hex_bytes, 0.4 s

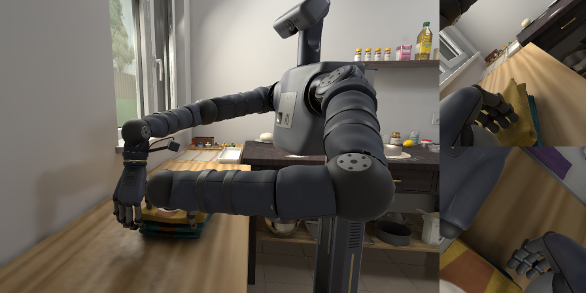R -202 295 625, 6 90 42, -12 43 -90, 49, tips 15 15 124, 21 79 125, 4 78 125, -12 79 122, -27 81 109. L -62 289 615, 6 91 42, -12 42 -90, 48, tips 15 -15 124, 21 -78 126, 4 -78 125, -13 -79 122, -27 -81 109. Base. Camera 1206, 0 17 99, 100 0 0

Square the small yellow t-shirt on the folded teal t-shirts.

8057EF7F18008008007F48008008008008008008008008008008008008008008007FE7F77E88008008007EA800800800800800800800800800800800800800800800800800800
